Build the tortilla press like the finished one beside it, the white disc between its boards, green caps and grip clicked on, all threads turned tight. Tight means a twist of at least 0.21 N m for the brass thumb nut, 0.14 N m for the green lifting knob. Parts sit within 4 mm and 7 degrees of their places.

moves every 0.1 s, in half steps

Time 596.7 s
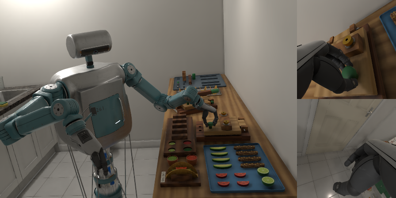C518 R448614434513599510554501416029t515517624i515577625m506543574e361588472 L570660594500600500402500479025t516473624i524433625m506433625e507638643

L497500503500610500500
L498500501500616500500
L498500501500616500500
L498500501498616501500
L500500503498614501500
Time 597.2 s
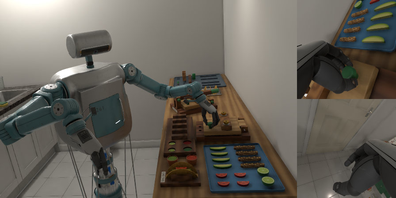C518 R448614434513599510554501416029t515517624i515577625m506543574e361588472 L570660594500600501433499574025t516472624i524432625m506432625e509628666

L501500502498612501500
L501500502500612500500e541474464
L501500502500614500500
L502500499500616500500
L502500499500616500500
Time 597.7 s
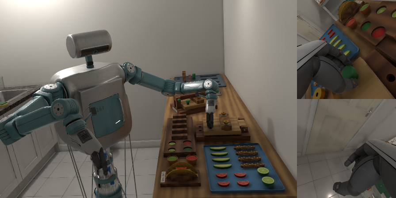C518 R448614434513599510554501416029t515517624i515577625m506543574e361588472 L570660594500600500530500595025t516473624i524433625m506433625e520619656

L502500499500614500500
L502502499500608500500
L500500500500574500500t499489497
L500498500502532499500
hold
